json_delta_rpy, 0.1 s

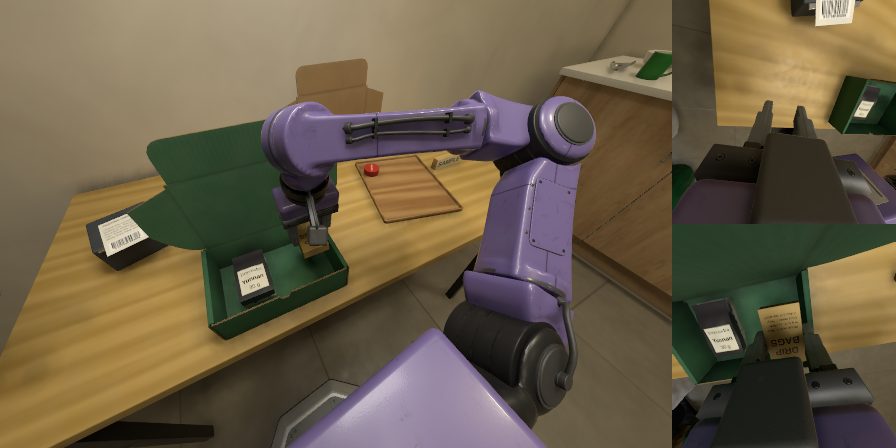R 387 -154 115, 17 -4 -99, -13 -99 1, 51. L 455 279 181, 15 -22 -96, -11 -97 21, 32. Base. Head -33 47. Camera 117 -42 451, 57 -37 -73, -54 -84 0

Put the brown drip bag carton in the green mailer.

{"right": {"position": {"x": 0.3, "y": 1.5, "z": -23.8}, "grip": 0.52}}
